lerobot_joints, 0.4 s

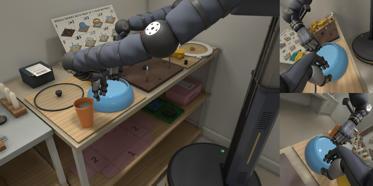R joints 35 13 -50 67 62 -58 -50, 531 -6 877, 0 0 -100, 22 98 0, 20, tips 15 28 124, 21 62 125, 4 64 125, -12 65 122, -28 67 109. L joints 51 19 -62 39 96 -72 -99, 567 154 876, 0 0 -100, 22 98 0, 23, tips 15 -28 125, 21 -65 125, 4 -67 125, -12 -66 122, -28 -67 109. Torso joints 877. Base. Camera 291 866 1396, 13 -82 -56, -99 -15 -1
{"right_j1.pos": 35.2, "right_j2.pos": 13.0, "right_j3.pos": -49.6, "right_j4.pos": 66.6, "right_j5.pos": 61.6, "right_j6.pos": -57.6, "right_j7.pos": -50.2, "right_grip.pos": 21, "right_thumb_x.pos": 15.0, "right_thumb_y.pos": 27.6, "right_thumb_z.pos": 124.3, "right_index_x.pos": 21.0, "right_index_y.pos": 61.9, "right_index_z.pos": 125.5, "right_middle_x.pos": 4.1, "right_middle_y.pos": 63.5, "right_middle_z.pos": 125.4, "right_ring_x.pos": -12.4, "right_ring_y.pos": 65.2, "right_ring_z.pos": 121.8, "right_little_x.pos": -27.8, "right_little_y.pos": 67.5, "right_little_z.pos": 109.2, "left_j1.pos": 51.5, "left_j2.pos": 19.3, "left_j3.pos": -62.1, "left_j4.pos": 38.8, "left_j5.pos": 96.2, "left_j6.pos": -72.1, "left_j7.pos": -99.4, "left_grip.pos": 24, "left_thumb_x.pos": 15.4, "left_thumb_y.pos": -28.3, "left_thumb_z.pos": 124.6, "left_index_x.pos": 20.9, "left_index_y.pos": -65.2, "left_index_z.pos": 125.3, "left_middle_x.pos": 4.2, "left_middle_y.pos": -66.8, "left_middle_z.pos": 125.0, "left_ring_x.pos": -12.4, "left_ring_y.pos": -65.6, "left_ring_z.pos": 121.7, "left_little_x.pos": -27.8, "left_little_y.pos": -67.4, "left_little_z.pos": 109.2, "t1.pos": 877.2, "forward.pos": 0.0, "left.pos": 0.0, "turn_left.pos": 0.0}

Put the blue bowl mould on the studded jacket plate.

{"right_j1.pos": 35.3, "right_j2.pos": 13.0, "right_j3.pos": -49.5, "right_j4.pos": 66.6, "right_j5.pos": 61.7, "right_j6.pos": -57.6, "right_j7.pos": -50.2, "right_grip.pos": 7, "right_thumb_x.pos": 15.1, "right_thumb_y.pos": 34.4, "right_thumb_z.pos": 124.4, "right_index_x.pos": 21.0, "right_index_y.pos": 54.1, "right_index_z.pos": 125.6, "right_middle_x.pos": 4.1, "right_middle_y.pos": 55.8, "right_middle_z.pos": 125.4, "right_ring_x.pos": -12.4, "right_ring_y.pos": 55.8, "right_ring_z.pos": 121.9, "right_little_x.pos": -27.8, "right_little_y.pos": 59.4, "right_little_z.pos": 109.2, "left_j1.pos": 51.5, "left_j2.pos": 19.3, "left_j3.pos": -62.0, "left_j4.pos": 38.8, "left_j5.pos": 96.2, "left_j6.pos": -72.1, "left_j7.pos": -99.4, "left_grip.pos": 9, "left_thumb_x.pos": 15.4, "left_thumb_y.pos": -36.0, "left_thumb_z.pos": 124.6, "left_index_x.pos": 20.9, "left_index_y.pos": -57.2, "left_index_z.pos": 125.4, "left_middle_x.pos": 4.2, "left_middle_y.pos": -60.4, "left_middle_z.pos": 125.0, "left_ring_x.pos": -12.4, "left_ring_y.pos": -57.6, "left_ring_z.pos": 121.8, "left_little_x.pos": -27.8, "left_little_y.pos": -59.3, "left_little_z.pos": 109.2, "t1.pos": 877.2, "forward.pos": 0.0, "left.pos": 0.0, "turn_left.pos": 0.0}
